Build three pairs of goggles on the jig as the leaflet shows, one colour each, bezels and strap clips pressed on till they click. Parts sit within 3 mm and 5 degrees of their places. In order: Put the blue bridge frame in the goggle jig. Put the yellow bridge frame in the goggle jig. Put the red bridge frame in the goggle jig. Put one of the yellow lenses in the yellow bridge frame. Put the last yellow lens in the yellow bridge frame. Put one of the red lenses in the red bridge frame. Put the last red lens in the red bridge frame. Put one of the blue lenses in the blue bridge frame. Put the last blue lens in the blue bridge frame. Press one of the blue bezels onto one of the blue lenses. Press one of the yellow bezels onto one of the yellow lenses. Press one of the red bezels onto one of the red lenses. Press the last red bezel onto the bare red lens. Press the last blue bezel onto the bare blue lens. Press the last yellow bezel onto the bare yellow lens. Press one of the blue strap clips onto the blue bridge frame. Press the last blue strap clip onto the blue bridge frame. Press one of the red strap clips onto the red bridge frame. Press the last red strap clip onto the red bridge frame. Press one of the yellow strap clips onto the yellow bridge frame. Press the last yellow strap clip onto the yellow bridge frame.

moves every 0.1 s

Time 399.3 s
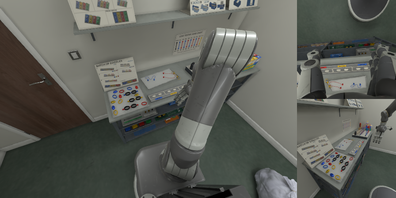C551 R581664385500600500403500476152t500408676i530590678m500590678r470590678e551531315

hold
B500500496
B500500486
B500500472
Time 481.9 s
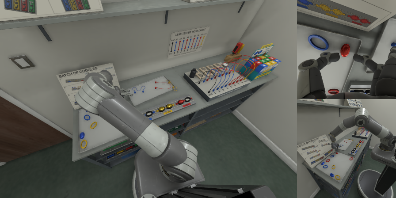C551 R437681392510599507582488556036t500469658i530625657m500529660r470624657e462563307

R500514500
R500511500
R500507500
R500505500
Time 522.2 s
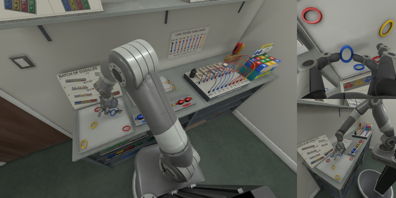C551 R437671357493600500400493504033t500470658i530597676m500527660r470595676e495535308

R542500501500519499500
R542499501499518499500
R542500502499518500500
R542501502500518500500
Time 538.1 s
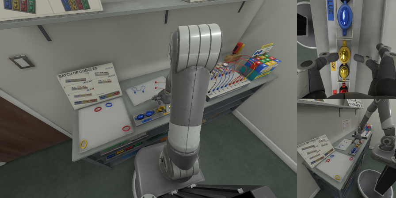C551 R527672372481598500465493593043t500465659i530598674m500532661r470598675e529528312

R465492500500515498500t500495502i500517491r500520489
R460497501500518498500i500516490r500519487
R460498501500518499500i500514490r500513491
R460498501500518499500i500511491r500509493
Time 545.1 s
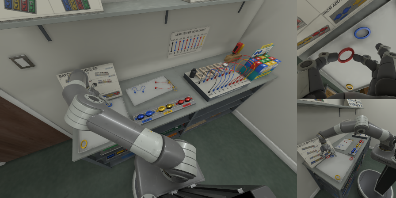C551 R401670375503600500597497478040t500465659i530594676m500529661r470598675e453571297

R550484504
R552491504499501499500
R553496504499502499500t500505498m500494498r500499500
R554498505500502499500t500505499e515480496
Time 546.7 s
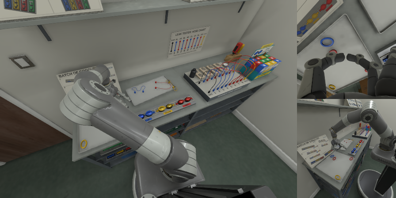C551 R434665377503600500596497473007t500482658i530625657m500513660r470624657e462554294

R479507490500509499500t500483501m500520500
R476508489500513499500
R476509489499516499500
R478510490499516499500t500497500
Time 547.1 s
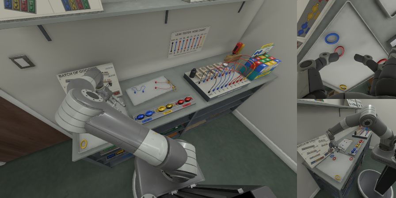C551 R424668373505600498589495455042t500466659i530625657m500532660r470624657e457560291

R480511491499516500500
R484510493499516500500t500500499
R490510496500514500500
R494510498500510500500
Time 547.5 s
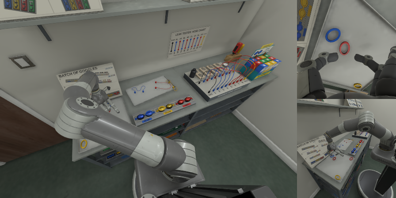C551 R417673369505600496576493435044t500465658i530625657m500533660r470624657e452567289

R497507498500505500500
R499503499
hold
hold
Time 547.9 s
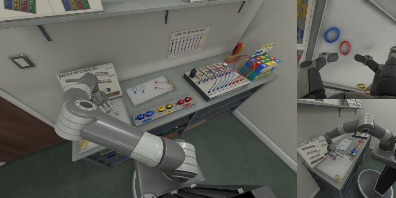C551 R416675369505600496572493431044t500465658i530625657m500533660r470624657e451569289

R500510501499502500500
R500520502499505500500
R500522502
R500517500
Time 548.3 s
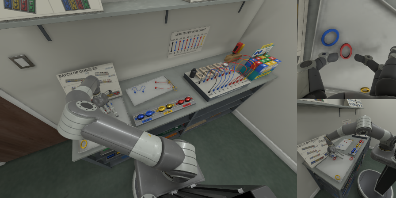C551 R416682369505600494569492428044t500465658i530625657m500533660r470624657e450573291

R500512499
R500508500
R500505501
R501502500
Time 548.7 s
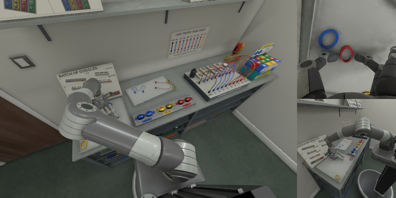C551 R416686369505600495569493428044t500465658i530625657m500533660r470624657e449575291

hold
R500500500
hold
R500500500
Rt500506500m500495500
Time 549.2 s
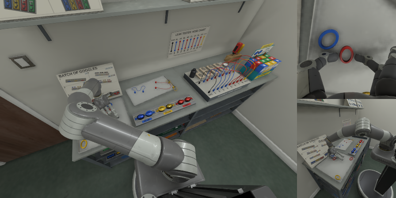C551 R416686369505600495569493428044t500465658i530625657m500533660r470624657e448575291

hold
Rt500506500m500495500
Rt500504500m500495500
Rt500499500m500498499
Rt500500499i500497502m500496498r500498502
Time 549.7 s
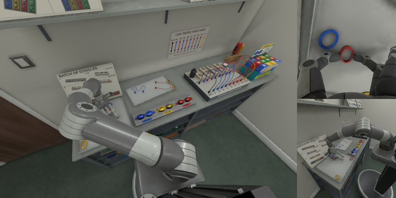C551 R416686369505600495569493428034t500470658i530625657m500528660r470624657e448575291

Rt500501498i500494505m500495497r500494505
R500497500t500503498i500493506m500495498r500493506
R500493500i500492506m500494499r500492506
R500489500t500504499i500492506m500494498r500492506
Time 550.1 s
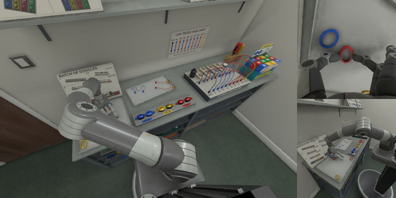C551 R416684369505600495569493428034t500470657i530616664m500527660r470617663e449574291

R501487500t500505499i500492506m500493498r500492506
R501486500i500492505m500492497r500492505
R500487500i500492505r500492505
R500492500t500505498i500492505r500492505
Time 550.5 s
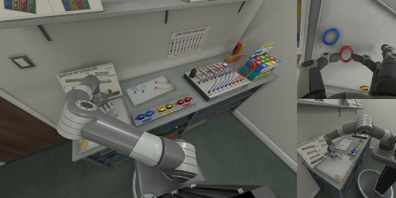C551 R416679369505600495569493428033t500470658i530606670m500527660r470607670e450571290

R500497500i500492505r500492505
Ri500492504r500492504
Rr500493503
R501498500
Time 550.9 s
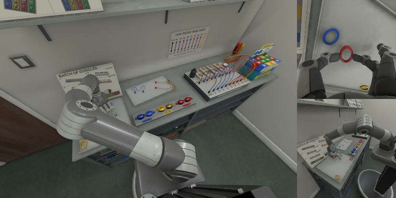C551 R416678369505600495569493428033t500470658i530598675m500527660r470597675e450571290

R504487501i500497501r500496502
R509475501500501500500
R524472502500502500500
R538476504500503500500
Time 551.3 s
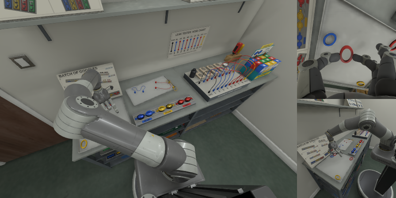C551 R424668370504600495568493427033t500470658i530595676m500527660r470594676e454564289

R546483506500503500500
R549490507500503499500
R550495507500503499500
R551498506499503499500
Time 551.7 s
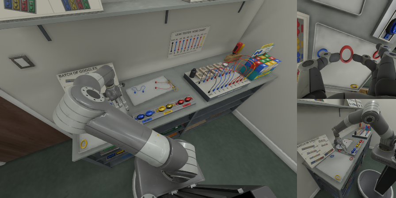C551 R445664373504600495565494424033t500470658i530595676m500527660r470594676e461555289

R552499506499503499500
R551500507500503499500e511490507
R550500507500503500500e511491507
R551499506500503500500
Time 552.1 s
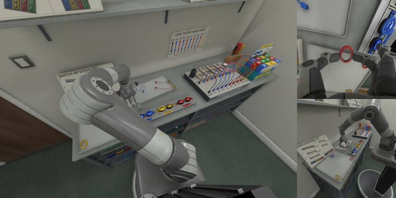C551 R468664376503600495561494421033t500470658i530595676m500527660r470594676e467549292

R551499506500503499500
R551500506500503499500
R550500506500503499500
R550500507500503499500
